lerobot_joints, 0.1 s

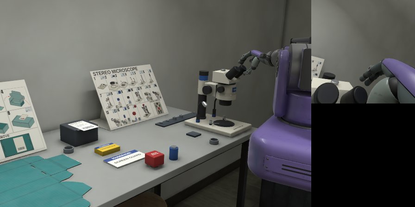R joints 72 86 164 77 -46 -62, 450 -689 309, 70 -11 -71, 53 -59 61, 55, tips 15 12 122, 24 83 123, 7 82 123, -9 32 78, -18 32 69. Torso joints 700. Base. Camera -58 901 530, 51 -82 -24, -85 -53 3
{"j1.pos": 72.4, "j2.pos": 86.4, "j3.pos": 163.9, "j4.pos": 77.4, "j5.pos": -45.8, "j6.pos": -62.3, "grip.pos": 59, "thumb_x.pos": 14.6, "thumb_y.pos": 12.4, "thumb_z.pos": 122.1, "index_x.pos": 23.5, "index_y.pos": 82.7, "index_z.pos": 122.6, "middle_x.pos": 6.7, "middle_y.pos": 82.3, "middle_z.pos": 123.0, "ring_x.pos": -8.6, "ring_y.pos": 31.6, "ring_z.pos": 77.8, "little_x.pos": -18.0, "little_y.pos": 31.8, "little_z.pos": 69.3, "t1.pos": 699.6, "forward.pos": 0.0, "left.pos": 0.0, "turn_left.pos": 0.0}

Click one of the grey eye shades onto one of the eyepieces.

{"j1.pos": 73.5, "j2.pos": 88.3, "j3.pos": 142.5, "j4.pos": 73.6, "j5.pos": -47.1, "j6.pos": -58.7, "grip.pos": 49, "thumb_x.pos": 15.6, "thumb_y.pos": 19.4, "thumb_z.pos": 121.1, "index_x.pos": 23.5, "index_y.pos": 77.7, "index_z.pos": 122.6, "middle_x.pos": 6.7, "middle_y.pos": 78.3, "middle_z.pos": 122.0, "ring_x.pos": -8.6, "ring_y.pos": 30.6, "ring_z.pos": 75.8, "little_x.pos": -17.0, "little_y.pos": 31.8, "little_z.pos": 69.3, "t1.pos": 699.6, "forward.pos": 0.0, "left.pos": 0.0, "turn_left.pos": 0.0}
